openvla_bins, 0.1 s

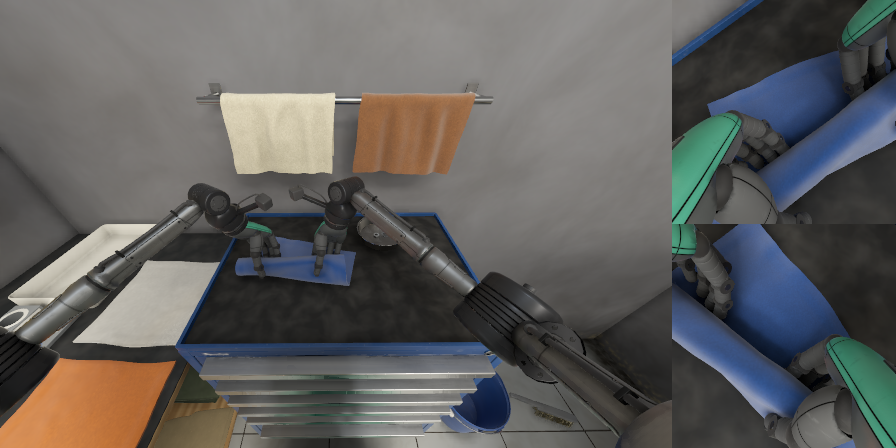R -49 114 569, -20 98 0, -18 -3 98, 17, tips 15 32 125, 21 65 126, 4 62 125, -12 57 122, -27 58 109. L -171 106 572, 20 95 24, -19 28 -94, 57, tips 14 -11 125, 21 -82 126, 4 -84 125, -13 -86 122, -27 -85 109. Base. Head 0 36. Camera 577, 0 -79 -61

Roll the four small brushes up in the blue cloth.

128 128 128 128 128 128 3 128 128 128 128 128 128 128 128 128 128 128 128 128 128 128 128 128 128 136 128 128 150 128 128 128 128 128 128 128 128 128 129 129 128 128 128 128 128 128 128 128 128
